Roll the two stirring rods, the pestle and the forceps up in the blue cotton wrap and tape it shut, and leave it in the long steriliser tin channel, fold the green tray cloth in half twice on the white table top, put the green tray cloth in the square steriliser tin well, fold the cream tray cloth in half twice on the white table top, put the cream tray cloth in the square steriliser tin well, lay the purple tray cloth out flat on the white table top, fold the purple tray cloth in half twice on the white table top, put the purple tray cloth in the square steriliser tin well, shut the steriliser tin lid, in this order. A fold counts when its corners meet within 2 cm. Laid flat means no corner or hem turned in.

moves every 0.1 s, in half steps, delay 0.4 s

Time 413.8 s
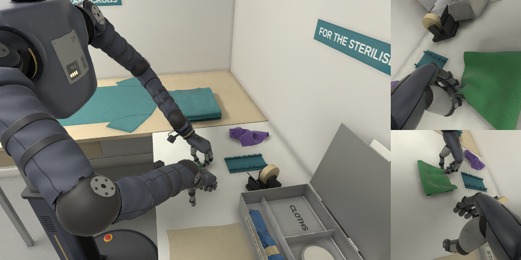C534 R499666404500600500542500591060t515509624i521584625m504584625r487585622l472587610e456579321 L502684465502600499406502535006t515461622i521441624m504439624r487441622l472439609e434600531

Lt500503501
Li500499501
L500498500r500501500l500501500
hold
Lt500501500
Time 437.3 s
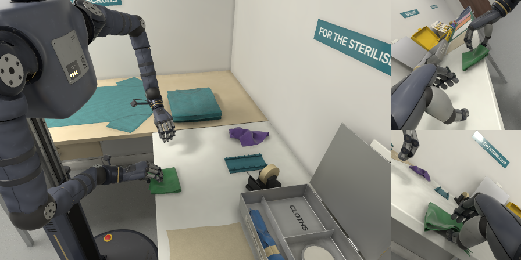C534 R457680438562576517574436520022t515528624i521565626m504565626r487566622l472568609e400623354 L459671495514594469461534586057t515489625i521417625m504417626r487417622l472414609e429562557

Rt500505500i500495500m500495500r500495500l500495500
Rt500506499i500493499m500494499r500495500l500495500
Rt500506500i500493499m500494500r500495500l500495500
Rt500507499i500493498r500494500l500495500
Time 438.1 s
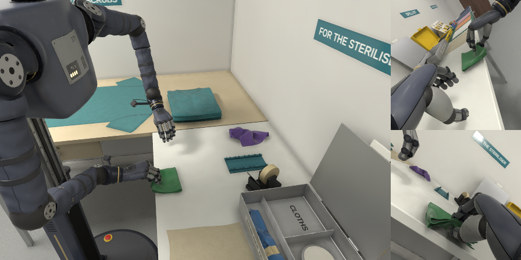C534 R457680438562576517574436520002t515536625i521553626m504553626r487553622l472555609e400623354 L459671495514594469461534586057t515489625i521417625m504417626r487417622l472414609e429562557

hold
hold
hold
hold
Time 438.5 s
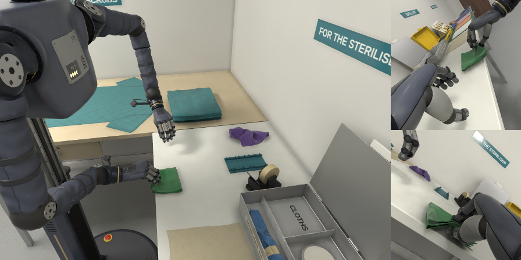C534 R457680438562576517574436520001t515534626i521550625m504551626r487547622l472550609e400623354 L459671495514594469461534586057t515489625i521417625m504417626r487417622l472414609e429562557

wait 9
R506486499498500502500
R512470501498500504500
R520456502499500506500
R528446503499500508500
R536438500497500510500
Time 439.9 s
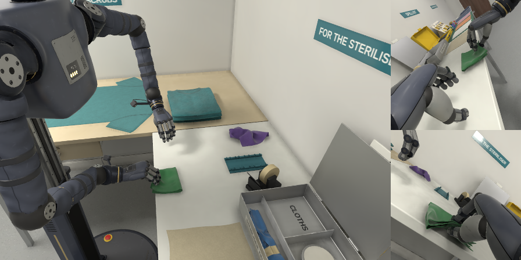C534 R457680438562577516574436520001t515535626i521550625m504551627r487547622l472549609e400623354 L459671495514594469461534586057t515489625i521417625m504417626r487417622l472414609e429562557

R542434498497502510500e521496486
R550432499497502510500
R556432494497502512500
R561432488497502512500
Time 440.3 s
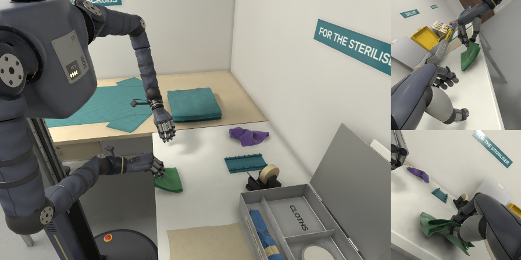C534 R462669439557580515578441521001t515535626i521550625m504551627r487547622l472549609e401622350 L459671495514594469461534586057t515489625i521417625m504417626r487417622l472414609e429562557

R565436483497502510500e548492493
R568442475497502508500
R573448466499502506500
R574454460499502506500
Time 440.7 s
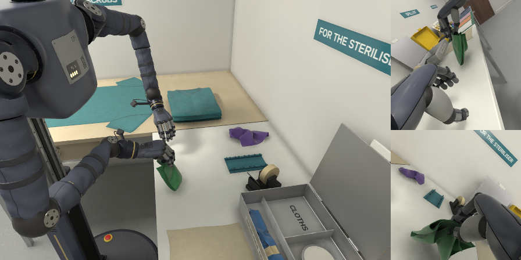C534 R473655438550586513583448521001t515534626i521550625m504551627r487547622l472549609e406621348 L459671495514594469461534586057t515489625i521417625m504417626r487417622l472414609e429562557

R576456456e553478472
R575460452498502502500e555472468
R575460452500502504500
R576460454500502504500
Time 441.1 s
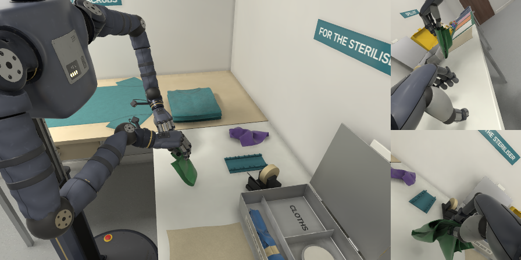C534 R489642431545589511586454521001t515534626i521550625m504551627r487547622l472549609e416619345 L459671495514594469461534586057t515489625i521417625m504417626r487417622l472414609e429562557

R576460456498502502500
R578464458498502502500
R580468460e550464481
R583474463500502502500
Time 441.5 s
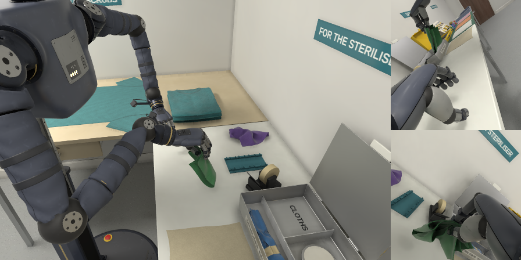C534 R505633421542590510588457520001t515534626i521550625m504551627r487547622l472549609e428613339 L459671495514594469461534586057t515489625i521417625m504417626r487417622l472414609e429562557

R583478467
R584482473500502502500
R584486477
R584488479
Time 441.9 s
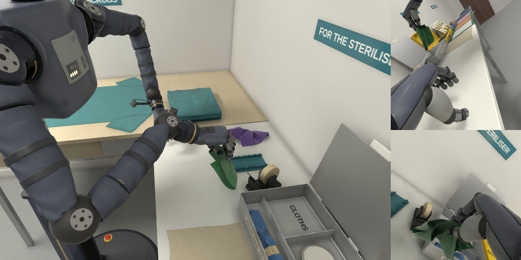C534 R523626411541591508589459519001t515534626i521549625m504551627r487547622l472549609e438606335 L459671495514594469461534586057t515489625i521417625m504417626r487417622l472414609e429562557

R584490477498502502500e546466513
R584490477e548462515
R584490477
R584492477500502500500
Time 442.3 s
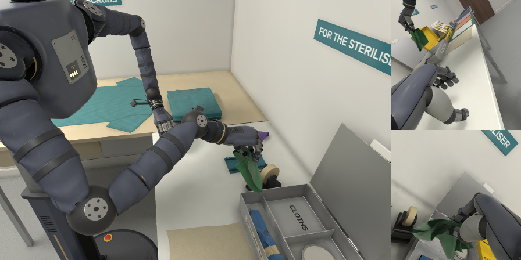C534 R542623405539592508590460518001t515534626i521549625m504551627r487547622l472549609e448600335 L459671495514594469461534586057t515489625i521417625m504417626r487417622l472414609e429562557

R584490479
R579490482500502500500
R569492483
R551494487
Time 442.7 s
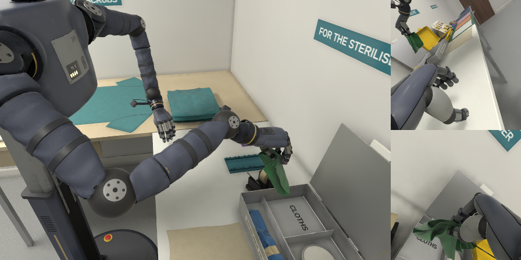C534 R561621400538592507591461517001t515534626i521549625m504551627r487547622l472549609e458592339 L459671495514594469461534586057t515489625i521417625m504417626r487417622l472414609e429562557

R533496491
R516498494
hold
hold
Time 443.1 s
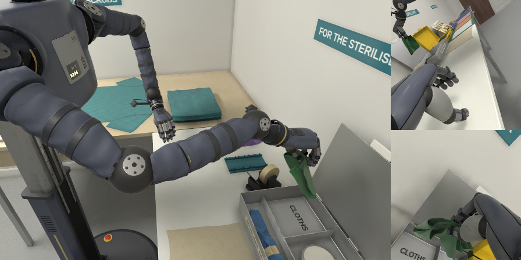C534 R577619396537592507591462516001t515534626i521549625m504551627r487547622l472549609e467584346 L459671495514594469461534586057t515489625i521417625m504417626r487417622l472414609e429562557

hold
hold
hold
R500500500500500502500
